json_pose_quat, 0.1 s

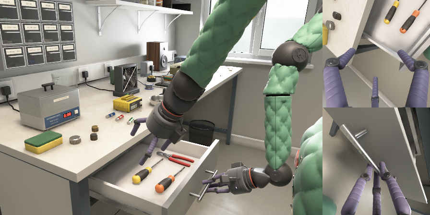R 435 50 23, 87 0 -50, 50 0 87, 19. L 568 254 225, 52 -6 -85, -52 -81 -26, 102. Camera 229 801 559, 45 -84 -31, -88 -48 2
{"right": {"position": [0.435, 0.050, 0.023], "rotation": [0.354, 0.614, 0.611, 0.353], "gripper": 0.019}, "left": {"position": [0.568, 0.254, 0.225], "rotation": [0.055, -0.914, 0.302, -0.266], "gripper": 0.102}}

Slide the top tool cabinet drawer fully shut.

{"right": {"position": [0.435, 0.052, 0.024], "rotation": [0.354, 0.614, 0.611, 0.354], "gripper": 0.000}, "left": {"position": [0.568, 0.261, 0.227], "rotation": [0.058, -0.915, 0.300, -0.263]}}
